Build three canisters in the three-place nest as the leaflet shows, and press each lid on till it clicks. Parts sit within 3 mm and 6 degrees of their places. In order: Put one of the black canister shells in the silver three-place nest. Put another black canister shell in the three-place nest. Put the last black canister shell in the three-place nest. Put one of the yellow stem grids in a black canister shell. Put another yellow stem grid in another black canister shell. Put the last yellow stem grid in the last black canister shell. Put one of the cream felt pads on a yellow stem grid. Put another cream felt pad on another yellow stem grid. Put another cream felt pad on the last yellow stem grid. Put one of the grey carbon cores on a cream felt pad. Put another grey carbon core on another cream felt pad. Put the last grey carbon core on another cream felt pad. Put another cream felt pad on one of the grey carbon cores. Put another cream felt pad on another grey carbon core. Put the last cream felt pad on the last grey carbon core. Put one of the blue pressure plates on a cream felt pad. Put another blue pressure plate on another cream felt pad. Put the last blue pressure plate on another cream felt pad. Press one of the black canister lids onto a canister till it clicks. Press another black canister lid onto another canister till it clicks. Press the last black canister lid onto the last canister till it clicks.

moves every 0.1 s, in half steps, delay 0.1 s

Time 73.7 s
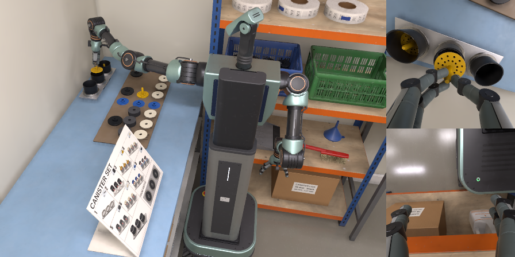C542 R631890595500600500401500517126t500425646i512574647m488574647e621790528 L373773691484599498511500401002t500508646i512488647m488491647e437736637

L501494499
L500494497
hold
hold
hold
L500508497506500500500
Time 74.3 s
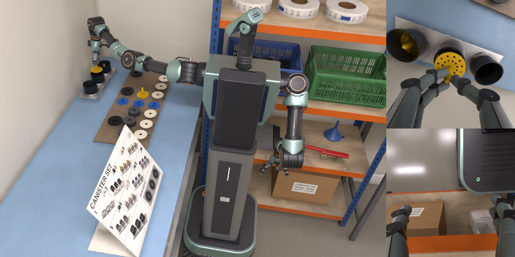C542 R631890595500600501401500517126t500425646i512574647m488574647e621790528 L373773690484599498511500401002t500508646i512488647m488491647e437736637

L500518497510500499500
L501532496
L501544499
L503554500
L503552500
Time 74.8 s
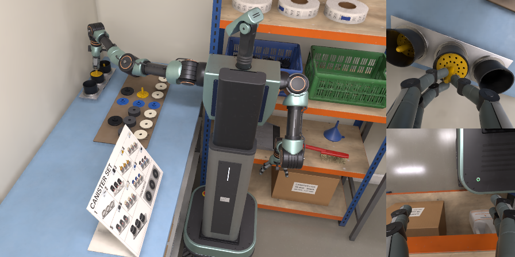C542 R631890595500600501401500517126t500425646i512574647m488574647e621790528 L373781691485599502511504401001t500508645i512488647m488491647e434739632

L501542499
L501530496
L503514497t500500499i500502499m500500499
Lt500504500i500500499m500497500
L501496499t500507500i500498499m500495500
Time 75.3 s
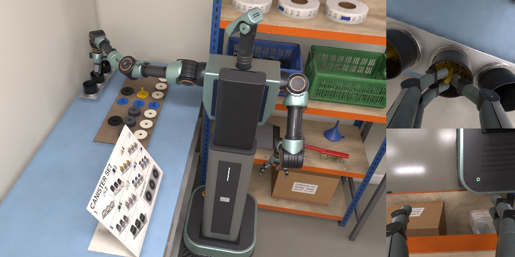C542 R631890595500600501401500517126t500425646i512574647m488574647e621790528 L373791691485599502511504401002t500508645i512488647m488491646e434742630

Lt500507500i500497499m500494500
Li500497500
Lt500502500m500498500
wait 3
R500498500 L503496497
R500490500e497492500 L503488497e499492499
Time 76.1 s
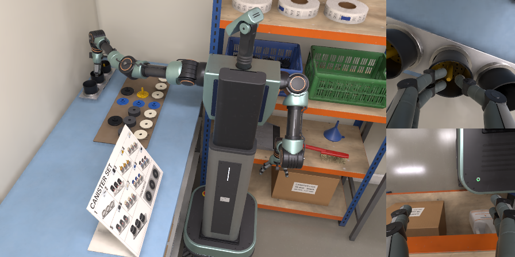C542 R631890595500600501401500517126t500425646i512574647m488574647e621790528 L373790691485599502511504401013t500516645i512485646m488486646e434742630

R501482499e499480501 L501478499e499480499
R501472499e500470500 L501468499e500470500
R501464499e499464501 L501462499e500464500
R501456499e499458499 L503454497e500458500
R501450499e500454497 L501448499e500454500
